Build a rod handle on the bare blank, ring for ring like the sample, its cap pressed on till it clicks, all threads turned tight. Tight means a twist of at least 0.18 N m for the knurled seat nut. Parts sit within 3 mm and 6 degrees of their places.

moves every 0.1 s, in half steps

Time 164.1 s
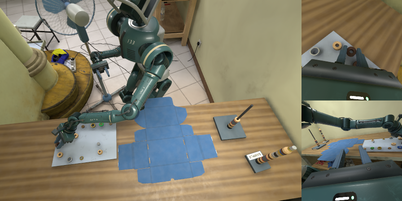C557 R429702425546500411411500454042e450727527 L370728320440565454440500580029e477685352

L519404492506492491500
L525394490508490490500
L531390489508488490500
L537390487505486494500
L538392484503486498500
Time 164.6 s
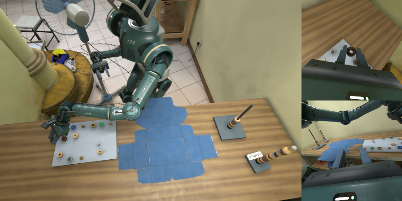C557 R429702425546500411411500454042e450727527 L377701318449571452432500573029e479673345

L539392483498488501500
L541390482493488505500
L541390482493490507500
L540392480493490507500
L538400481493492505500
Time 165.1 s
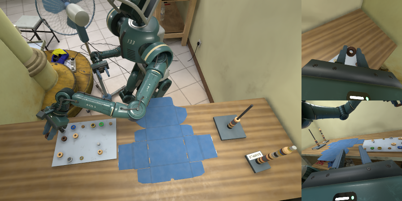C557 R429702425546500411411500454042e450727527 L388672313450566444425500566029e485662340

L531418486495496503500
L522442490497498502500
L513468494
L505486497
hold
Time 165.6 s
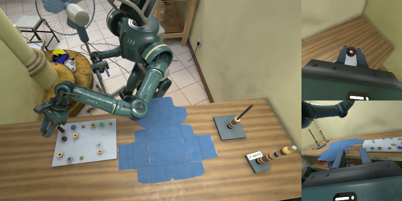C557 R429702425546500411411500454042e450727527 L392661311450564442424500565029e488657338

hold
B499500501
B496502506
B490504514
B483507525
B476510536
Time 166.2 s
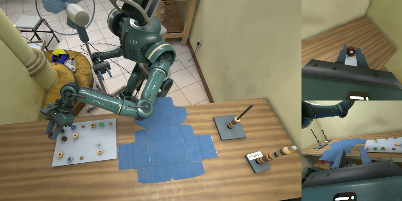C557 R435702423550500413413500450042e452727526 L402661308453564440422501562029e497657339

B469513546
B462515555
B457516562
B453518569
B450519574
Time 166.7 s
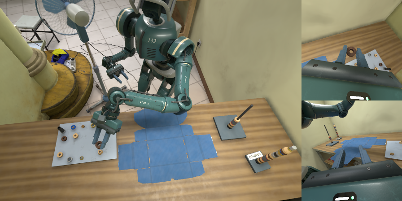C557 R466702418567500425425500433042e461727522 L457661299466564432411500545029e543657348

B447519578
B445520581
B444520582
B444520582
B445520580
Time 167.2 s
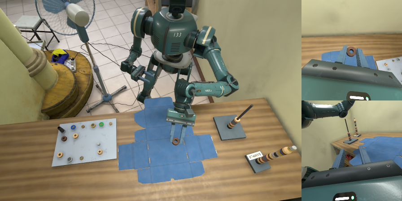C557 R511702421585500448448500415042e476727519 L537661305487564425401500517029e605657378

B448519577
B451518572
L498500500 B455517566
B460515559
B466513551
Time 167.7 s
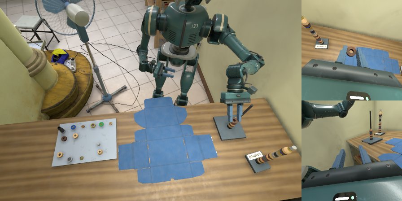C557 R547702435596500471471500404042e488727521 L602661329507564424400500491029e649657417

B472511542
B479509532
B486506521
B493503510
hold
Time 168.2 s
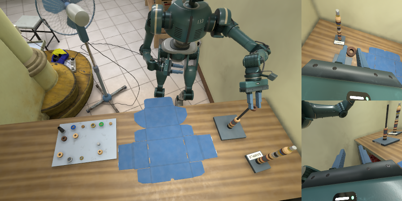C557 R560702443598500482482500402042e493727523 L626661344515564425402500481029e664657436

hold
hold
hold
L507502511
L512506521
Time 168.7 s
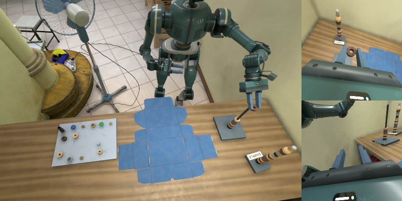C557 R560702443598500482482500402042e493727523 L626661344515564425402500481029e665657436

L521510534
L527514542
L523516534
L517516520
L508510507
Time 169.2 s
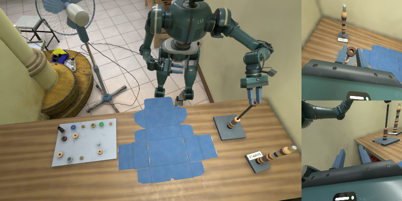C557 R560702443598500482482500402042e493727523 L632664352515564425402500481029e673660442

hold
hold
L500500500500498500500
hold
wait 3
L499500497
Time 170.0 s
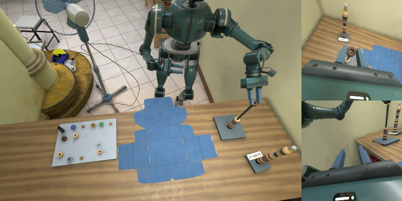C557 R560702443598500482482500402042e493727523 L632665353515564425402500480029e673660442

hold
hold
hold
L498504499
L498508499
L498514499
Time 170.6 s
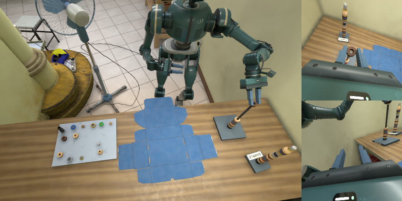C557 R560702443598500482482500402042e493727523 L632666352515564425402500480029e673660442

L500518500
L500530500
L500544500
L500570500
L500592500
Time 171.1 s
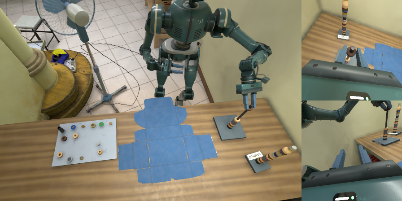C557 R560702443598500482482500402042e493727523 L632679353516564425402501480029e674664444

L500608500
L500610500
L500600500
L500582500499502502504
L500556500
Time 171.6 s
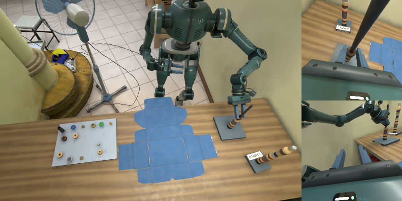C557 R560702443598500482482500402042e493727523 L632704352515564425402500481029e675674448

L500534500500500500500
L500516500
hold
hold
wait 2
L500504500502500501511
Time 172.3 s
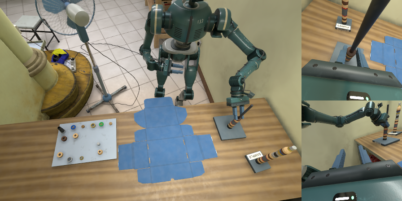C557 R560702443598500482482500402042e493727523 L632707352515564425402500480029e675676449

hold
L500500500500500500500
hold
L500496508
L496490520
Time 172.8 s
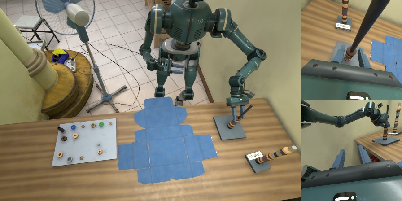C557 R560702443598500482482500402042e493727523 L632707353515564425402500480040e675676449

L490480539500502500500
L480466557500506500500
L464452560502512501500
L442438545503522499500
L428434522503526499500
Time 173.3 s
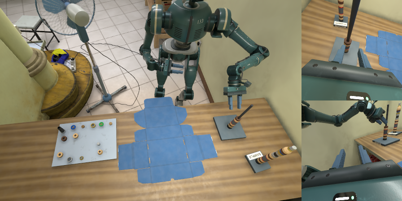C557 R560702443598500482482500402042e493727523 L624697365508565424401500489040e679673451

L426436502500526500500
L437448493497518501500
L455464490497510501500
L475480492
L490492497
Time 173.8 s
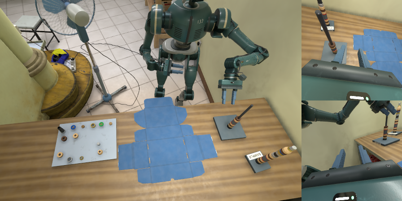C557 R560702443598500482482500402042e493727523 L610685364497564423400500503040e673670445

hold
hold
B502499497
B507496489
L498500499 B514492478
